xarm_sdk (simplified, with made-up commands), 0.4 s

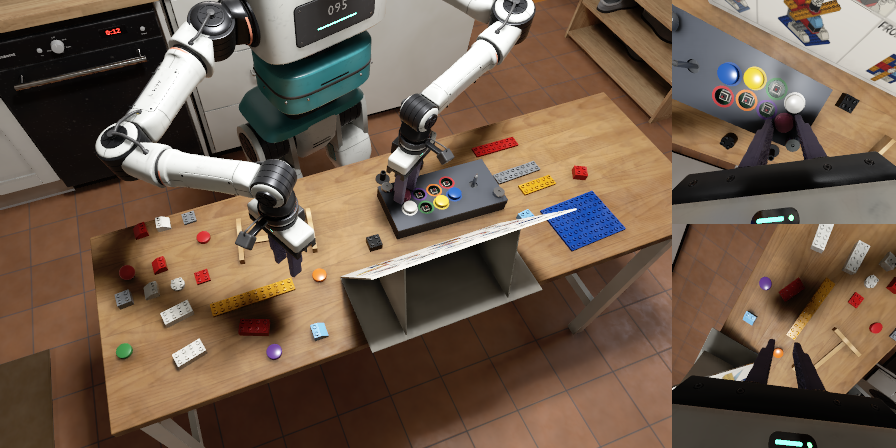R 459 -341 154, 0 0 -100, -98 -19 0, 34. L 405 19 63, 0 -1 -100, 31 -95 1, 41. Base. Camera 928 -543 1046, -46 31 -83, 57 82 -1
right.set_servo_cartesian([459.0, -340.9, 154.2, -179.9, 0.0, -79.1])
right.set_gripper_position(225)
left.set_servo_cartesian([405.3, 19.1, 62.5, 179.6, -0.1, 17.8])
left.set_gripper_position(271)
base.move(0.0, 0.0, 0.0)

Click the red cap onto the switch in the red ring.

right.set_servo_cartesian([447.6, -345.2, 157.9, -180.2, 0.7, -78.0])
right.set_gripper_position(285)
left.set_servo_cartesian([404.1, 23.0, 74.8, 179.6, -0.1, 17.7])
left.set_gripper_position(245)
base.move(-0.2, 0.0, 0.0)
